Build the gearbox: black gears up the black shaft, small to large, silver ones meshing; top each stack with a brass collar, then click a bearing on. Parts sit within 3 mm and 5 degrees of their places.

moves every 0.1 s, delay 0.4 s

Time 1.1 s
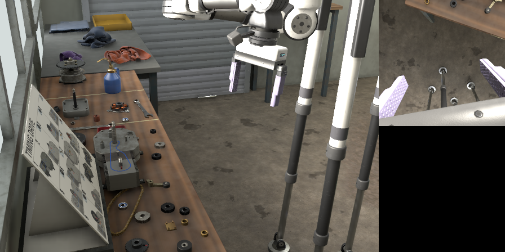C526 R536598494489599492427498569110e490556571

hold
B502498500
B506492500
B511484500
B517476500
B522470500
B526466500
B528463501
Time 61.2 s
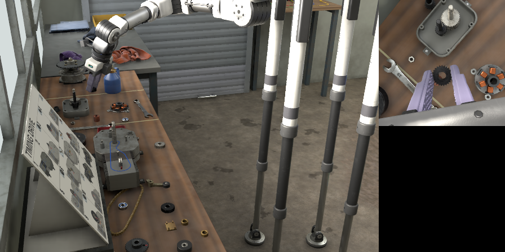C526 R403643629466593515540500592027e484575687

R494512503
R499504500500500500500
hold
hold
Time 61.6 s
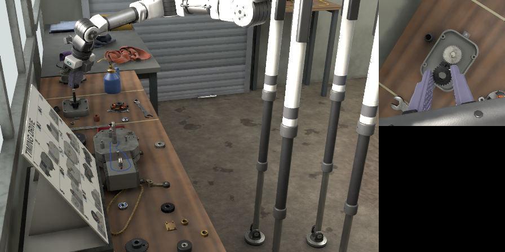C526 R389646636467593517547500588027e479577681

R500500500
R500501500
R500504500
R500507500
R500509500
R500509500
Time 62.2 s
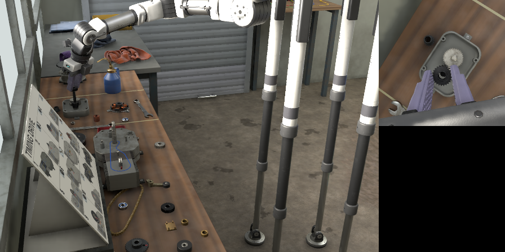C526 R389647636467593517547500588027e479578681

R500509500
R500508500
R500505500
hold
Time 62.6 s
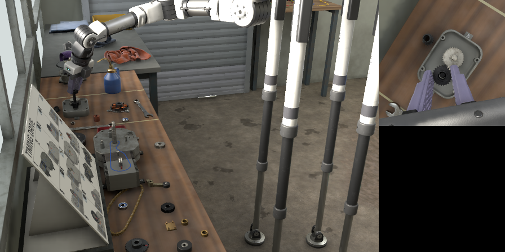C526 R389651636467593517547500588027e479580681

hold
R500508500
R500516500
R500516499
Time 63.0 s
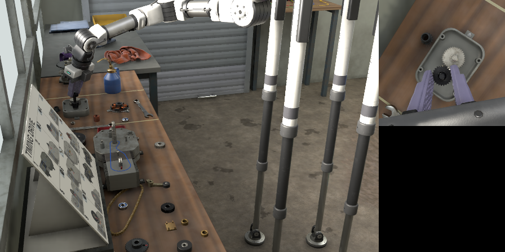C526 R389653636467593517547500588027e479581681

R500510500
R500505500
hold
hold
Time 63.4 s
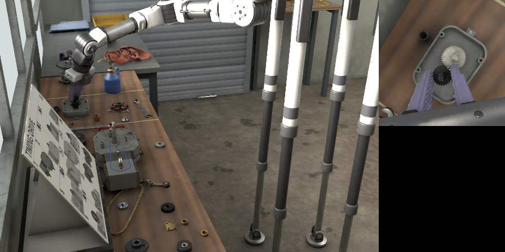C526 R389658636467593518547500588027e479584680

R500502500500500500513
hold
hold
hold
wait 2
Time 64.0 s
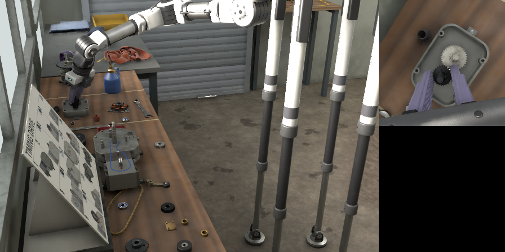C526 R389659636467593518547500588027e478584680

R502492499
R505480497
R512469493500500500511
R520464486
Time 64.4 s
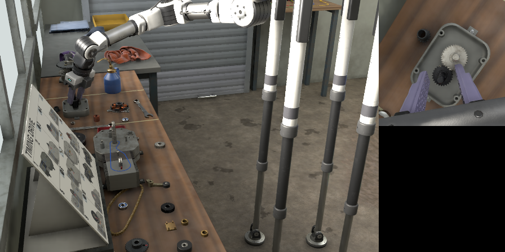C526 R389659636467593517547500588040e479584680

R529472478500497500500
R537490471500492500500
R541502468500488500500
R541506468500484499500
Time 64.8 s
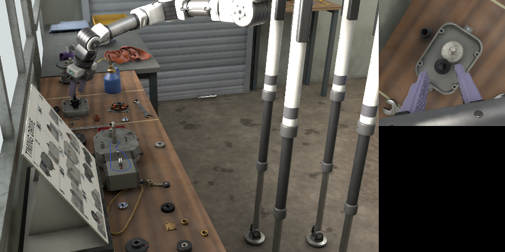C526 R394648633467593517547500588040e480578683

R539506468500482499500
R539507468500481500500
R539507468500481500500
R539506468500481499500
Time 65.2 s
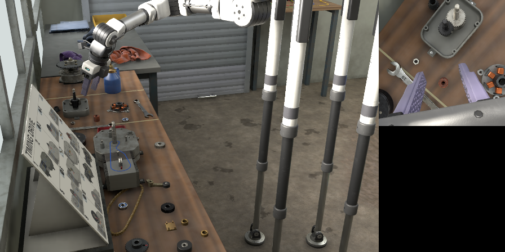C526 R411646620464593512531500595051e483577687

R538506468500481499500
R539506468500481500500
R539506469500482500500
R539506469500482499500
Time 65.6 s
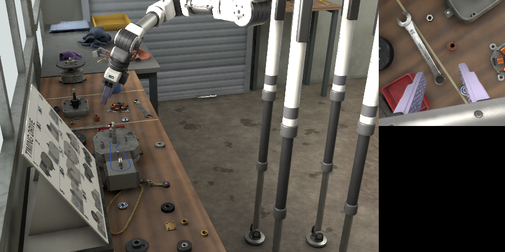C526 R428648606462593501503500600051e485577688

R539506468500481499500
R539506468500481500500
R539506468500482500500
R540506468500482499500e485504482
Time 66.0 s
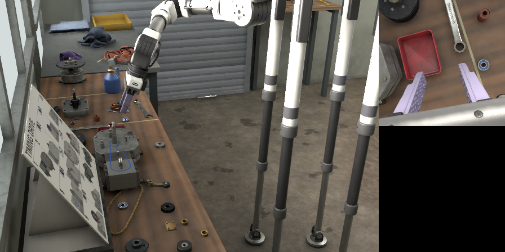C526 R445651593463593491476500597051e483579686

R539510468500484500500e483508478
R536516468500487500500e482516472
R527521474500492500500e486521474
R512523486e493517483
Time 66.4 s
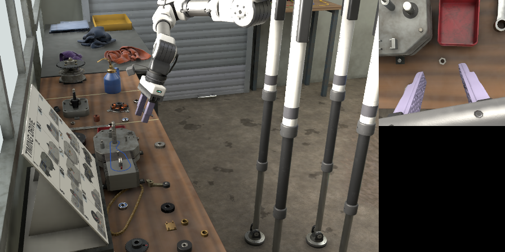C526 R462653579468593481450500586051e477581679

R502519495500499499500
hold
hold
hold
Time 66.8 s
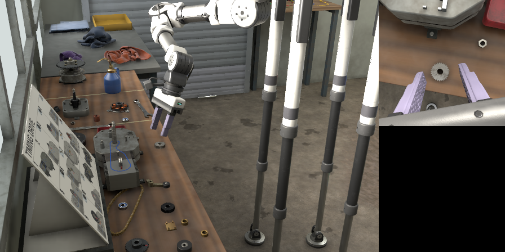C526 R474661569470593477439499579051e472588669

R500508500
R500515499
R500515499
R500510500
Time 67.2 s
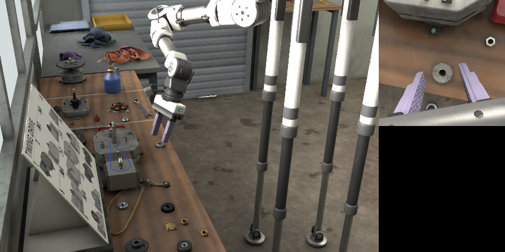C526 R474664568471593477439500579051e472589668

R500505500
hold
hold
R500500500500500500460
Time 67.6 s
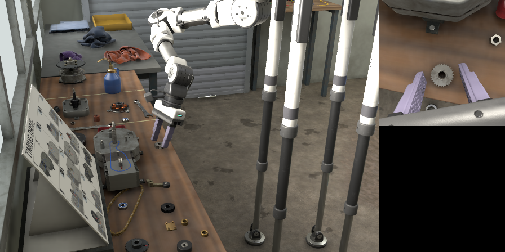C526 R474669568471593477439500579051e472593668

R500500500500500500460
R500500500500500500460
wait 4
R500500500500500500460
R500500500500500500468
hold
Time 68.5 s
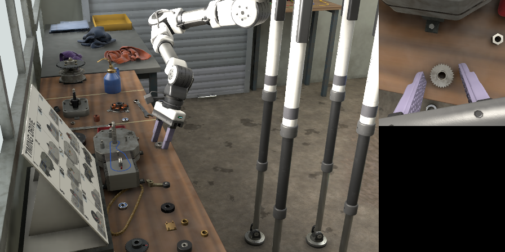C526 R474670568471593477439500579043e472593668

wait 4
R499486501
R496473504
R486470514500498500500
R474473524500495500500
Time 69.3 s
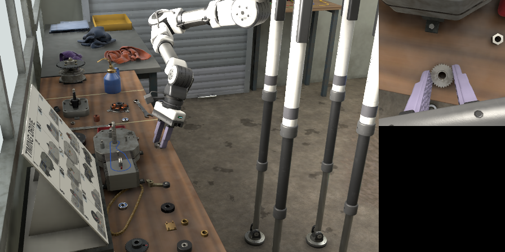C526 R474670568471593477439500579031e472593668

R465480531500492500500
R462488534500489500500
R460492535500488500500
R460492536500487500500e521466521
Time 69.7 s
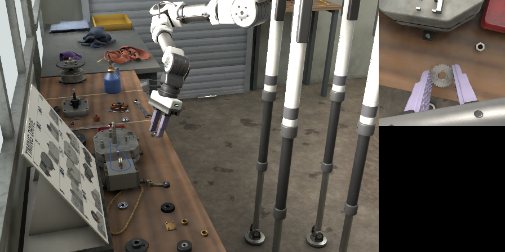C526 R467658574471593476436500577031e475582675

R461491536500487500500e518469515
R461491535500487500500e516475513
R461492535500487501500
R461492535500487501500
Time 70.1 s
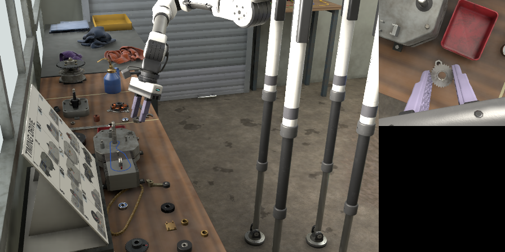C526 R450654588476593471424500565031e485567688

R461491535500486500500
R461491535500486500500
R462492534500486500500
R462492535501487500500
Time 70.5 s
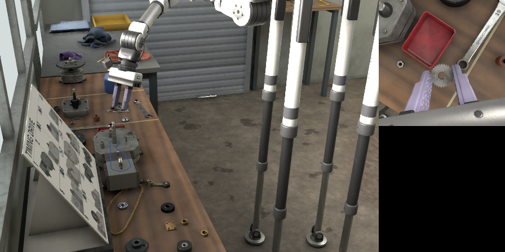C526 R433650603481593467413500549031e491560692

R462492535501487500500
R461492534500486501500
R460492534500487501500
R461492535500488500500
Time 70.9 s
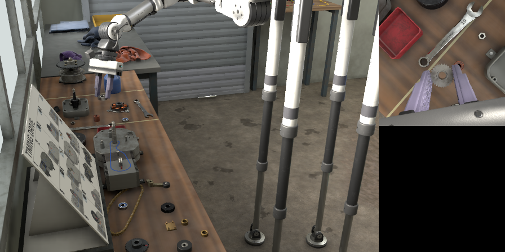C526 R416646619489593464405500531031e491565693

R461494535501491500500
R462499532501494501500
R474509521501497501500
R487516509
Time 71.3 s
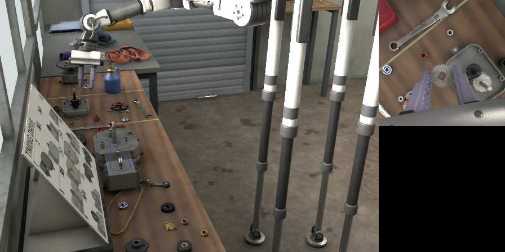C526 R399643634496592462401501512031e484571688

R495512502
hold
R500500500
hold
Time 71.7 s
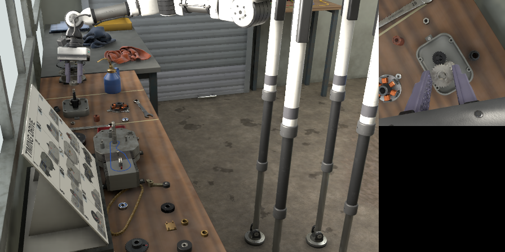C526 R387646643498593463400500506031e477576679

hold
R500503500
R500507500
R500510500
R500510500
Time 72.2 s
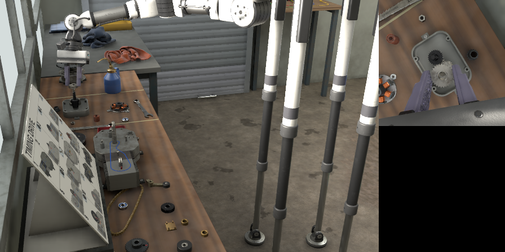C526 R387647643497593463400500506031e477576679

R500509500
R500508500
hold
hold
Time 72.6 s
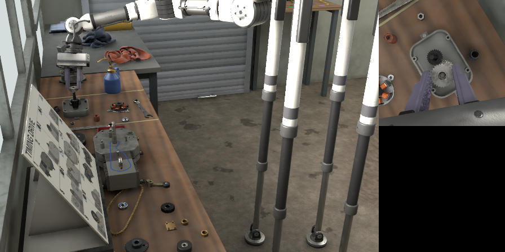C526 R387651643498593463400500506031e477578678

hold
R500509501
R500518500
R500518500
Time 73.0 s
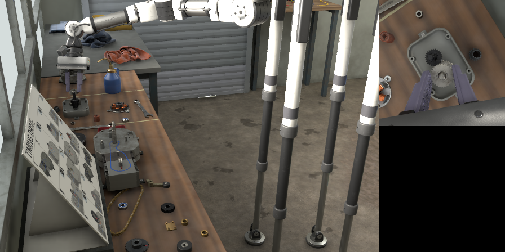C526 R387653643497593463400500506031e476580678

R500511500
R500504500
hold
hold
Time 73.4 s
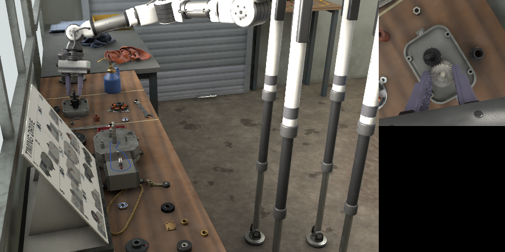C526 R387659643498593463400500506031e476583677

hold
R500501500500499500512
hold
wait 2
R500497500
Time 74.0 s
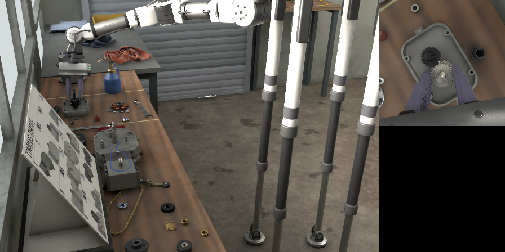C526 R387659643497593463400500506031e476583677

R500486504
R502473507500500500507
R509464503
R518462494
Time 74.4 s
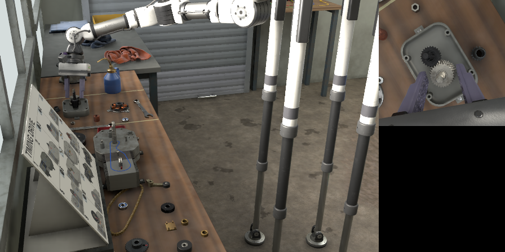C526 R387659643498593463400500505043e476583677

R528472480500501500500
R536485468
R539493461499501499500
R538495460499502499500
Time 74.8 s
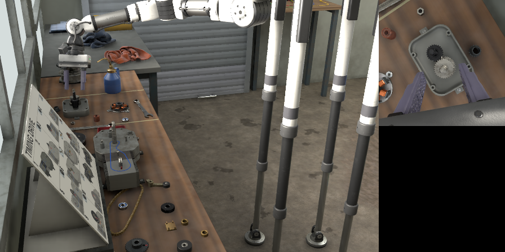C526 R390647644497593463400499505050e480575683

R537496459499503500500
R537497459499503500500
R537498458499503499500
R536498457499503499500
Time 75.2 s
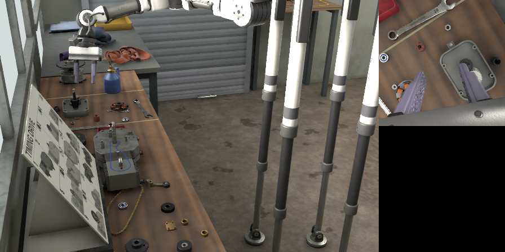C526 R405641630497593463400500507050e488569691

R535498456499503500500
R534499456499503500500
R533499456499503500500
R532499455499503500500
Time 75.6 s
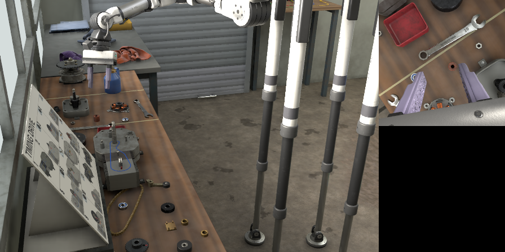C526 R421639612495592462401500512050e491563693

R531500454499503500500
R530501454500503500500
R530501454500503500500
R529502453499503500500
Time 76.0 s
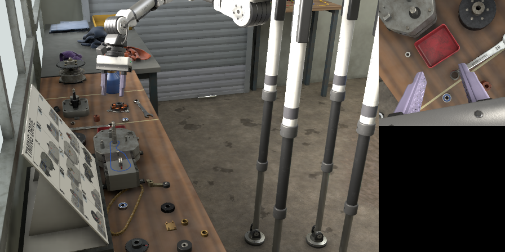C526 R436639593493592461401500517050e486558688

R528502452499503500500
R527502451499503500500
R526503451499504500500
R525504451499504500500
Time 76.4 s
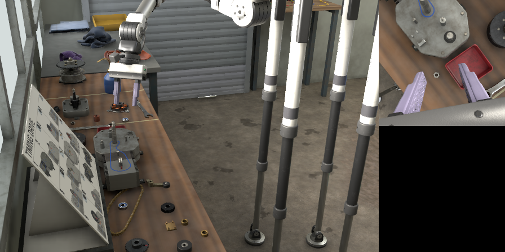C526 R450639573491592462402500521050e477554677

R525505451499503500500
R524505450499503500500
R522505450499503500500e485510444
R522505449499503500500
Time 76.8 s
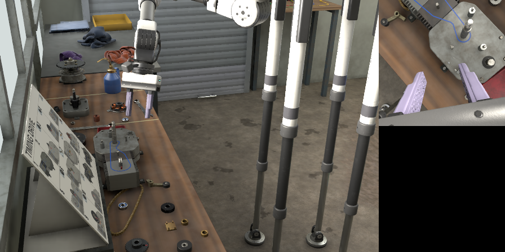C526 R461640552489592461403500526050e466557658

R521506449499504500500
R520506449499504500500
R519507449499503501500
R518508448499502501500
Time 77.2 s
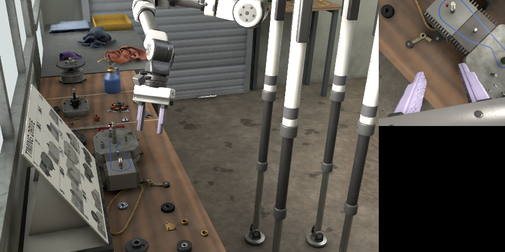C526 R472643531488591461405500530050e459561635

R516512449499502500500
R513517451500502500500
R508526456500502500500
R503534463e513521464
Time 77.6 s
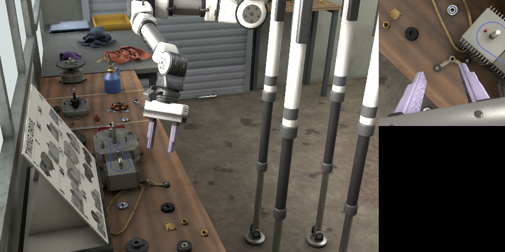C526 R481646509485591461406500535050e459568610

R498533476
R496525487
R496513495
R498504499
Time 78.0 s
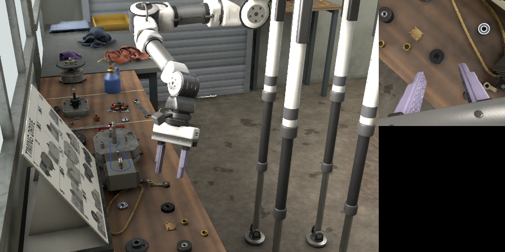C526 R486655488484591462407500538050e464577590

hold
hold
R500508500
R500515500
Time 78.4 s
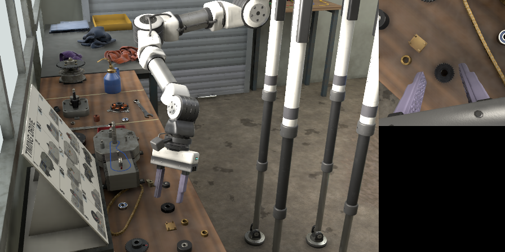C526 R485664483484591461407500538050e466581587

R500515501
R499510501
R499505500
R500502500
